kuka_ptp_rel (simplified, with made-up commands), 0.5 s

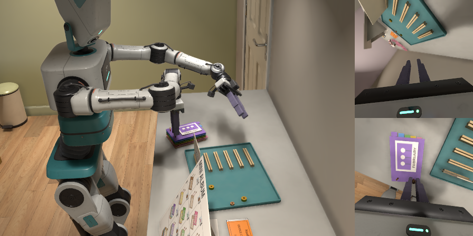R joints 91 9 -100 95 -90 80 -109, 397 25 893, 0 0 -100, 27 -96 0, 13. L joints 79 21 -92 51 -26 42 143, 674 -31 987, 27 -88 -38, 61 46 -64, 22. Torso joints 376. Base. Camera 387 -1418 1761, 1 87 -49, 100 -5 -6

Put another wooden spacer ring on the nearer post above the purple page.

R: PTP_REL {A1 -0.57, A2 -0.02, A3 -0.50, A4 -0.13, A5 -0.59, A6 -0.54, A7 -0.02}
R: GRIP(0.5)
